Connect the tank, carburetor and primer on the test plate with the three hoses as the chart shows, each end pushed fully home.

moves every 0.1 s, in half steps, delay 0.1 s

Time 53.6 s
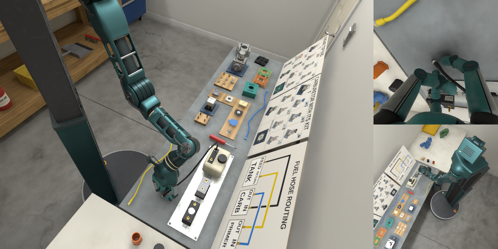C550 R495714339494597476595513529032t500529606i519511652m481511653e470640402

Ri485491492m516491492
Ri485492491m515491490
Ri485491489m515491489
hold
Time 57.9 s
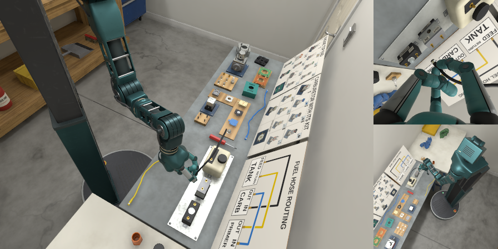C550 R522684343563575480576435494017t500529604i510506648m491505648e460644405

R519522496503504488500
R511516498
hold
hold
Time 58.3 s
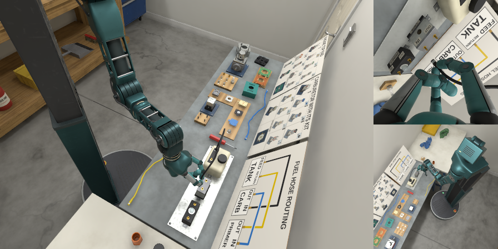C550 R527688342570569479568428489017t500529604i510506648m491505648e460644404

R500500500
hold
hold
R502504500
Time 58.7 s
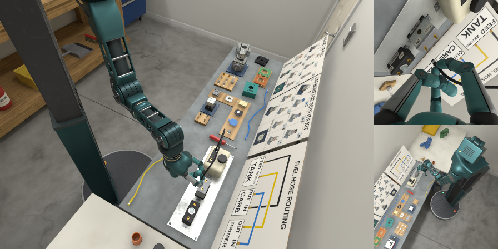C550 R527689342570569479568428489017t500529604i510506648m491505648e460644404

R504508499
R507514497502502499500
R509518498504504499500
R509520498
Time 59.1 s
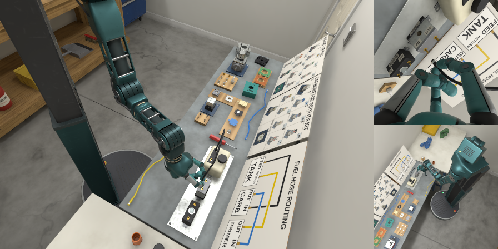C550 R528691341570569479568428488017t500529604i510506648m491505648e460644404

R511520498502502500500
R507516497502502500500
R504512499502502500500
hold
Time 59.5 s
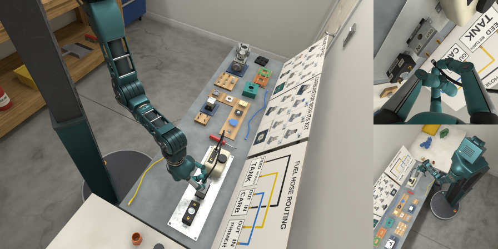C550 R530695341569569480568428486017t500529604i510506648m491505648e462643403

hold
hold
hold
R500502500
R500506500
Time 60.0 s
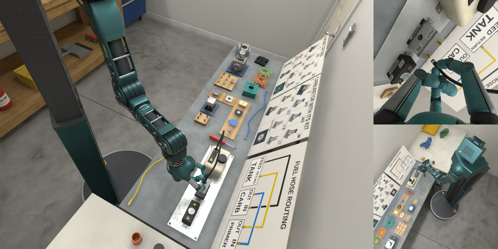C550 R530695341569569479568428485017t500529604i510506648m491505648e462643402

R500510500
R500514500
R500514500
R500514500
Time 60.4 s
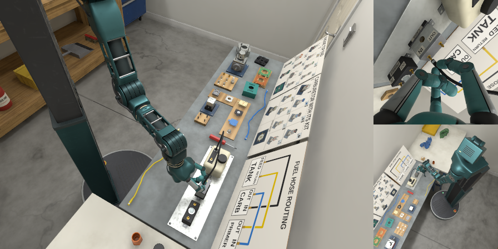C550 R530697341569569480568428485017t500529604i510506648m491505648e462643402

R500512500
hold
hold
R498508500
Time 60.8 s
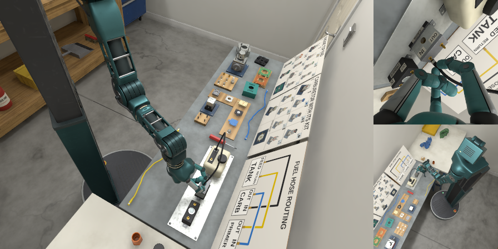C550 R530698341570569479567428486017t500529604i510506648m491505648e462643402

hold
R500508502
hold
hold
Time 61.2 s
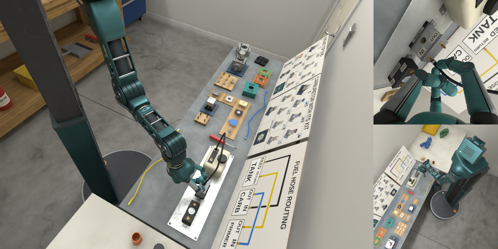C550 R530698341570569479567428486017t500529604i510506648m492505648e462643402

R500510502
R500514502
R498520501
R498522501
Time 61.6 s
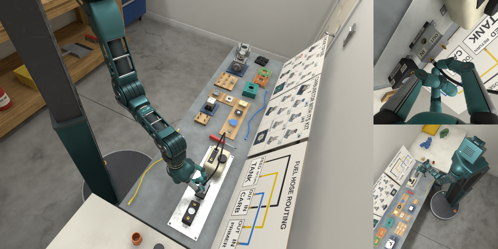C550 R530699341570569479567427486017t500529604i510506648m491505648e462643402

R498528501
R500532502
R500532502
R500528502t500500502
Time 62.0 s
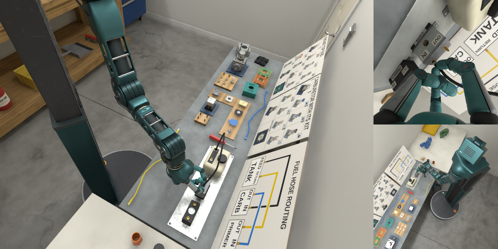C550 R530701341570568479567427486016t500529604i510505647m492505647e462643402

R500516500t500500499
R502510500503502505500
R502510500
hold
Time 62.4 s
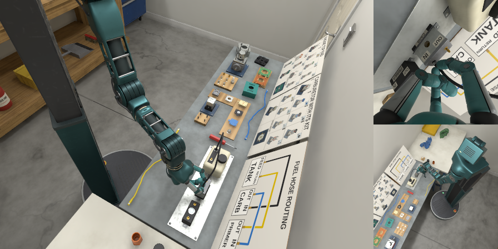C550 R530701341569569479567427485016t500529603i510506647m492505647e462643402

Rt500500501
hold
hold
R502506500
R502502500
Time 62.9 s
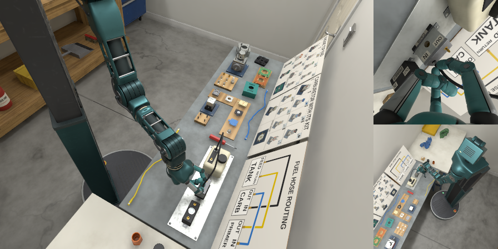C550 R530701341569569479567428485016t500529604i510506647m492505647e462643402

R502498500
R502496500
R502496500
hold
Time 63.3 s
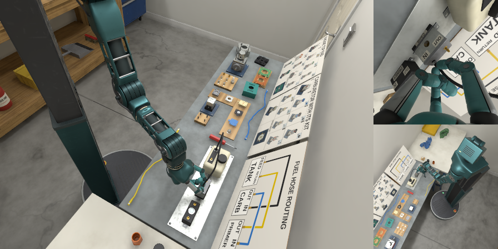C550 R530701341569570479568428485016t500529604i509505647m492505647e462643402

hold
Ri508504499m492504499
Rt500500501
hold
Rt500500502i508504498m491505499
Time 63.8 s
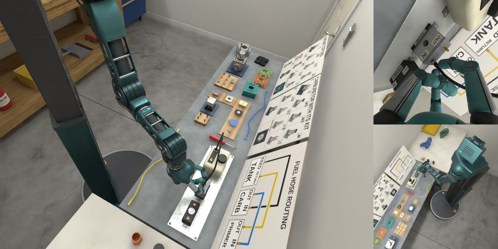C550 R530700341569569479568428485024t500529605i514508646m487508646e462643402

Ri506503503m493504504
Ri502501504m497502504
Rt500500498i497498503m502499503
Ri497498503m502499503
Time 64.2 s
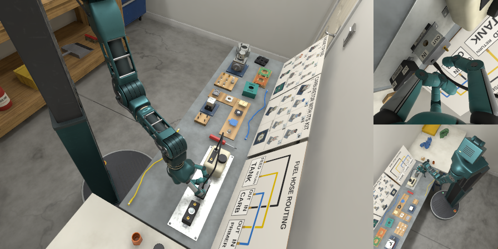C550 R530700341569570479568428485034t500529606i520512649m480512650e462643402

Ri500500503
Ri501501503
Rm500500501
Rt500500501
hold
R496498501t500500502
R486496505
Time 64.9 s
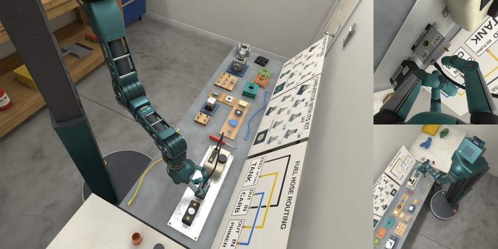C550 R530701341569570479568428485032t500529605i519511652m481511652e462643402

R475492511
R463488516502500499500
R455480526505506497500
R448474537509514496500
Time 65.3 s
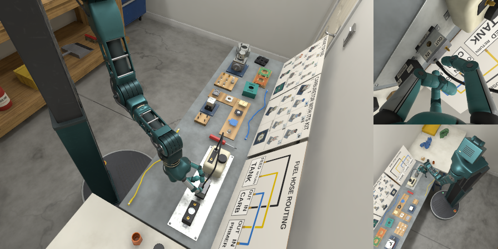C550 R526699343569570480568428484032t500529606i519511652m481511652e459644405

R445468551516524493500
R447464560525534489500
R454462567531542489500
R459460571538548488500
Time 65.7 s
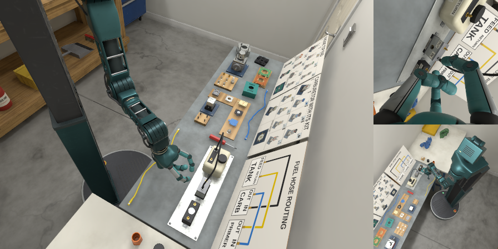C550 R515693352568569476561428466032t500529606i519511652m481511652e450648415

R466464574536552486500
R472468578535554483500
R476472585537554484500
R480474588540554487500
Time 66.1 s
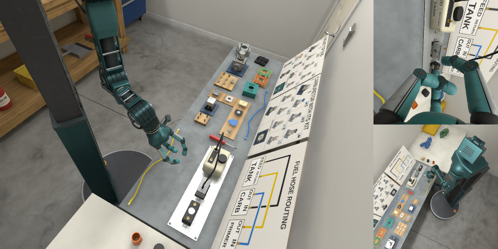C550 R507685367565569469535436432032t500529606i519511652m481511652e442649428

R483482589543552493500
R488490586548548499500
R493502585555542503500
R497514583560536508500
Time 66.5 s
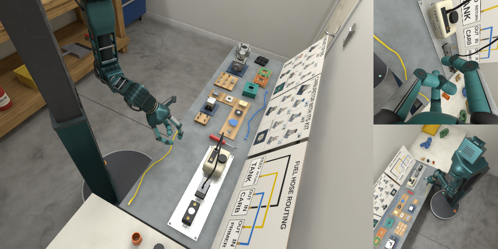C550 R503681385556576467502459409032t500529606i519511652m481511652e434648439

R500530580565532513500
R504542573568526518500
R507552559569522522500
R509558547566518524500
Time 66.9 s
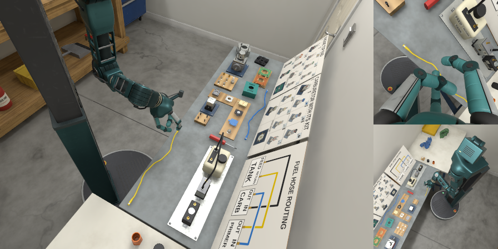C550 R502687402544589492481500402032t500529606i519511652m481511652e433648439

R508558535562516523500
R509554525557514521500
R507544516547510519500
R506536510535506516500
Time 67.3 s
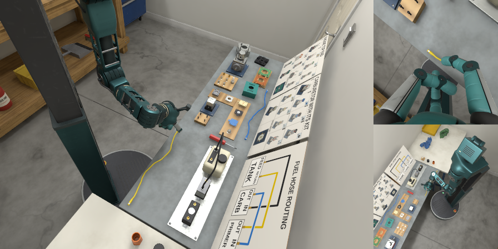C550 R504698411530591528467538414032t500529606i519511652m481511652e439649431

R503524505522504511500
R503514503511502507500
R501506502
R500502502502500500500
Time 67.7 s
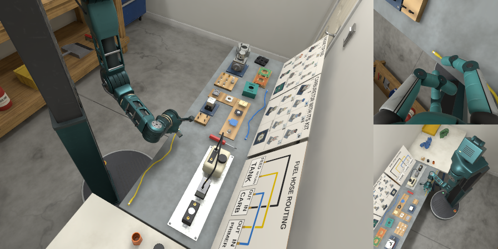C550 R505704413523587544460549423032t500529606i519511652m481511652e444649425

hold
hold
R503506503502500499500
R506514510505500495500
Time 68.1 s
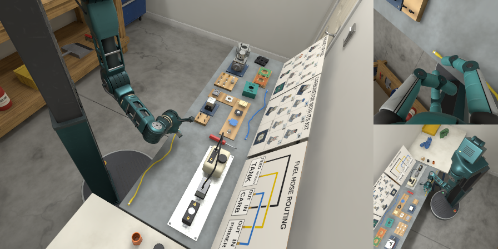C550 R505704413523587545460550423032t500529606i519511652m481511652e444649425

R509526516510500492500
R510534521514500491500
R510538521516502493500
R508536518514502495500
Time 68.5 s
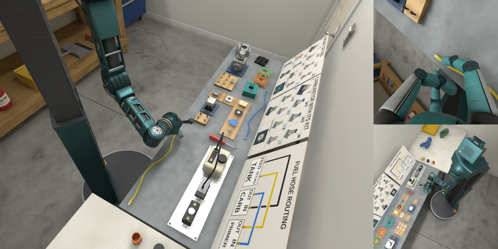C550 R506709416527582550462557427032t500529606i519511652m481511652e446649423

R506530512507500496500
R503522505
R500514502
R500508500500500500500
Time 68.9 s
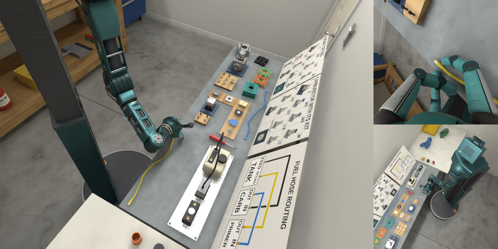C550 R508715419529578556464563431032t500529606i519511652m481511652e448649420

hold
R500506500i502501501m498501501
Ri503502502m496502502
Ri504502503m495503503
Ri492495501m508495501
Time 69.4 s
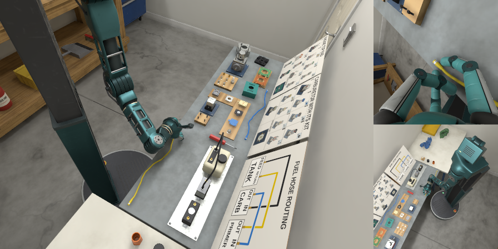C550 R508715419529578556464563431030t500529606i517510652m483510652e449649420

Ri485491492m513492495
Rm512493495
Ri490494492m508495495
Rm506497498
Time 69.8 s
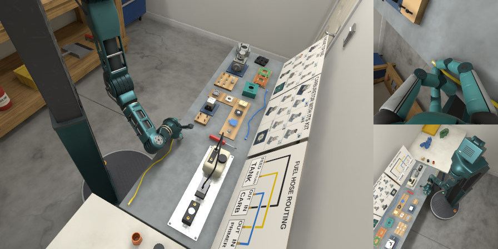C550 R508716419529578556464563431016t500529606i509505649m491505650e449649420

Rm506497498
hold
Rt500500498
Rm506497497
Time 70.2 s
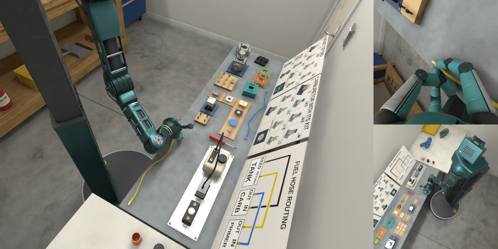C550 R508716419529578555464563431016t500529606i509505649m491505651e449649420

Rm506497497
hold
hold
Rt500500501i485491489m515491490
Rm515491489
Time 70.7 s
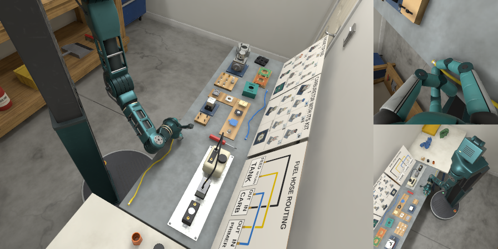C550 R508716419529578555464563431016t500529604i509505649m491505651e449649420

Rt500500502
Rm514492490
Rm514492491
Rt500500498i484491488
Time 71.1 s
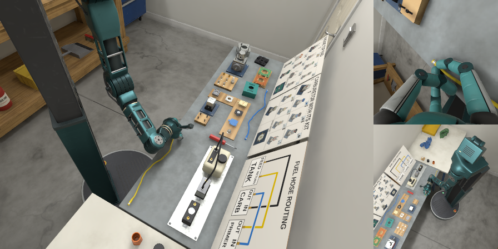C550 R508716419529578556464563431016t500529606i509505649m492505650e449649420

hold
hold
hold
hold
R500490500
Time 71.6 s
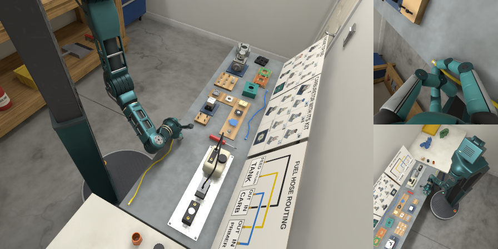C550 R508716419529578556464563431016t500529604i509505649m492505650e449649420

R500476502
R500460502
R500452500
R500456500
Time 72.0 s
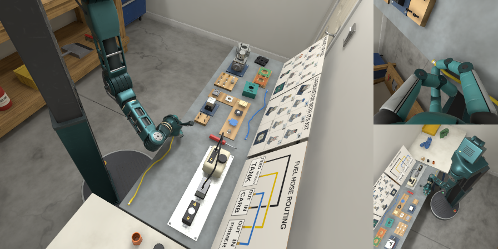C550 R508710419529578555464563431016t500529604i509505649m492505650e447649422

R500468500
R500484500
hold
hold
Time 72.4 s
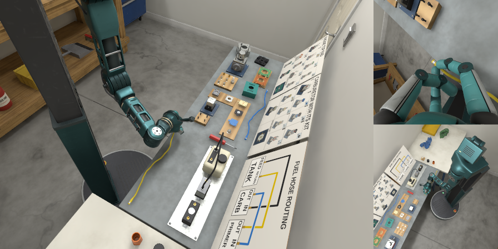C550 R508705419529578555464563431016t500529604i509505649m492505650e445649424

hold
R500494500497500497500
R500488500489498495500
R502478499477494493500
R505470495467492490500
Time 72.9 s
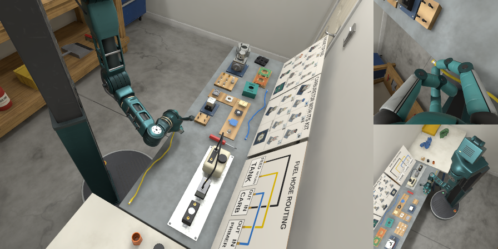C550 R508704419530579553465561429016t500529604i509505649m492505650e444649425

R511462488456488486500
R515456479447482481500
R522456468443478481500
R528460461443476481500
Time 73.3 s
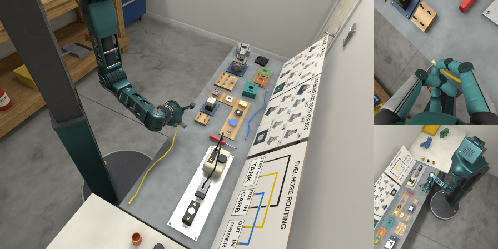C550 R510697416535589531477540411016t500529604i509505649m492505650e440649430

R531466454443474481500
R534472450445470481500
R535478449444468483500
R535482449444468483500
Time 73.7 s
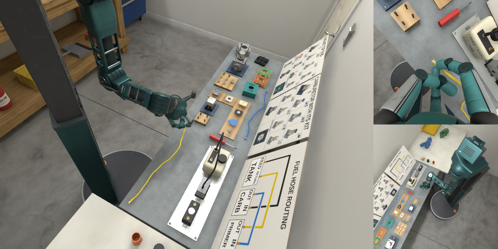C550 R516689406544590502498503400016t500529604i509505649m492505650e440649430

R533486446446466485500
R534490444445464487500
R534494444445464487500
R535498445447462490500
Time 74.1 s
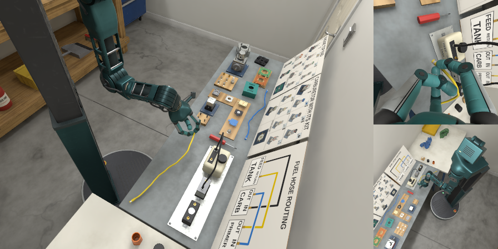C550 R523686394556580480520464409016t500529605i509505649m492505650e443649428

R535502445447460492500
R535506445448460494500
R533514448448460496500
R532518452449460496500
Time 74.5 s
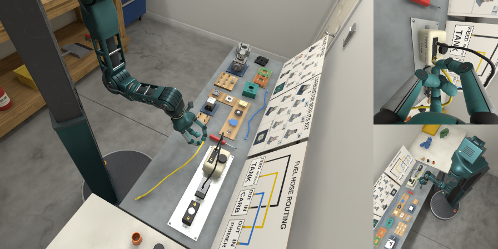C550 R531686383568567470538433436016t500529604i509505649m492505650e446649426

R529520462453464499500
R523522471461470501500
R519522480471476501500
R515520487479484501500
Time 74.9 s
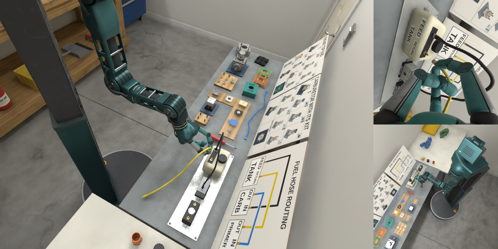C550 R537690374577556469549417473016t500529604i509505649m492505650e448649424

R510514492
R507510497496498499500
hold
hold
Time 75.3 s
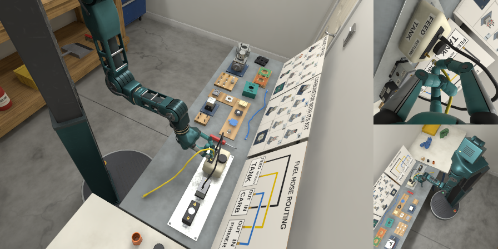C550 R540693372579553470551416485016t500529604i509505649m492505650e449649424

hold
hold
hold
R498502501500500502500
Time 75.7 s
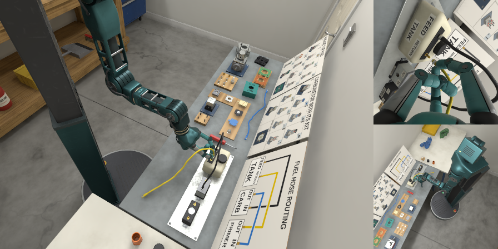C550 R540693372579553470551415485016t500529604i509505649m492505650e449649424

R498506501
R498510501
R498512501498500500500
R498514501
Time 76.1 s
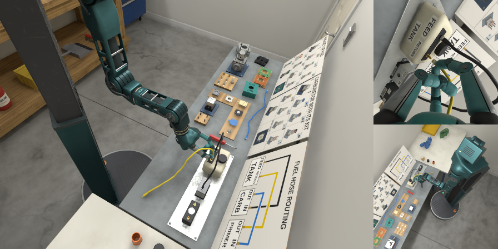C550 R540694372579554470552416485016t500529605i509505649m492505650e448649424

R500514502
R500510500
R500510500
hold
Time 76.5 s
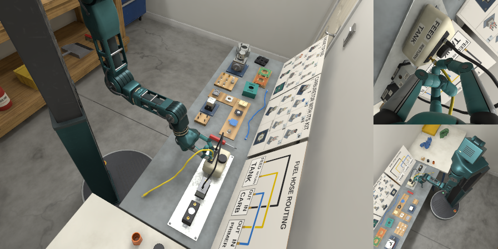C550 R540696372579553469551415486016t500529604i509505649m492505650e448649424

hold
hold
hold
R500510502
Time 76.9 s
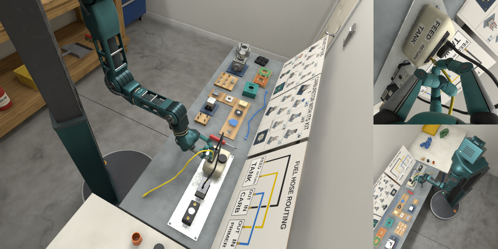C550 R540696372579553469551415486016t500529604i509505649m492504650e448649424

R500514502
R498520501
R498522500
R498528501
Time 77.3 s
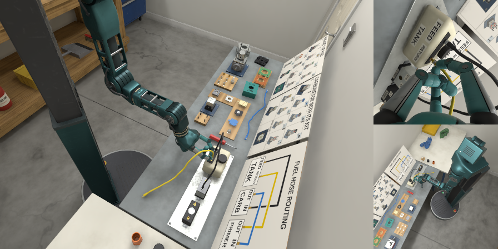C550 R540697372579552469550415486016t500529604i509505649m492505650e448649424

R498530501
R497530503
R498530501
R498516501
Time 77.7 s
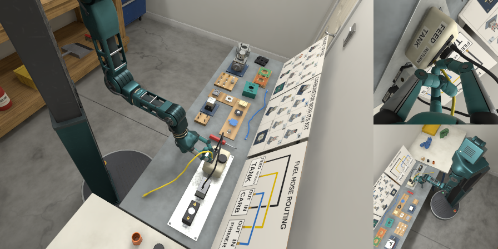C550 R540699372580551469550414487016t500529604i509505649m492505650e448649424

R498510501
hold
hold
hold
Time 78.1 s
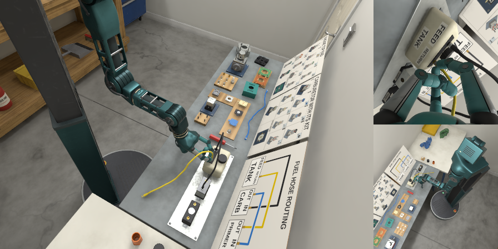C550 R540699372580552469550415486016t500529605i509505649m492505650e448649424

hold
R498506501
R498502501
R498498501
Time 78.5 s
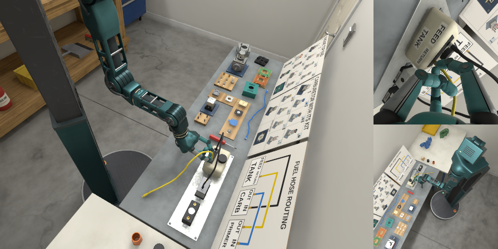C550 R540699372579552469551415486016t500529604i509505649m492505650e448649424

R498494501
hold
hold
hold
